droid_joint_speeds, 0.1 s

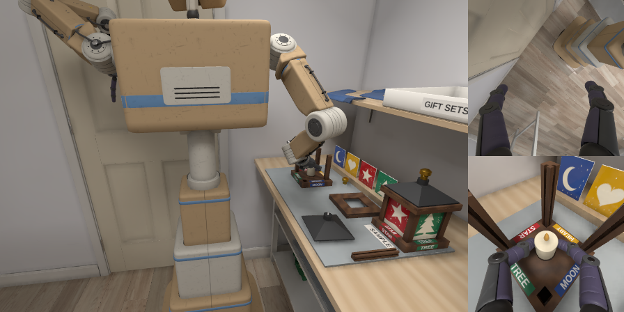R joints -48 20 -9 104 46 -19 128, 165 -514 75, 57 -58 -58, -72 -70 0, 32, tips 0 -24 146, 0 24 146. L joints 151 50 -134 135 -70 31 -150, 274 331 408, -1 0 -100, -72 -70 1, 126, tips 0 75 146, 0 -74 147. Torso joints 667. Base. Camera -814 -12 543, 93 -12 -36, -13 -99 -1

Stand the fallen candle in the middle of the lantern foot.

[0.03, -0.02, 0.00, -0.09, -0.02, 0.05, 0.03, 0.87, 0.000, 0.000, 0.000, 0.000, 0.000, 0.000, 0.00, 0.00, 0.00, 0.00, 0.00, 0.00, 0.00, 0.00, 0.000, 0.000, 0.000, 0.000, 0.000, 0.000, 0.000, 0.000, 0.000, 0.00]
